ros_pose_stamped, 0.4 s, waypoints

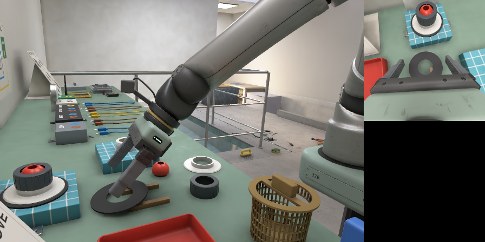R 631 -84 56, 64 -8 -77, -14 -99 -1, 110. Camera 711 369 283, -41 -87 -26, -91 42 3
pose: {position: {x: 0.6306, y: -0.0836, z: 0.0563}, orientation: {x: 0.937, y: -0.068, z: 0.342, w: 0.019}}
gripper: {position: 0.1100}

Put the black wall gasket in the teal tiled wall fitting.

pose: {position: {x: 0.6458, y: -0.0858, z: 0.0276}, orientation: {x: 0.938, y: -0.067, z: 0.341, w: 0.022}}
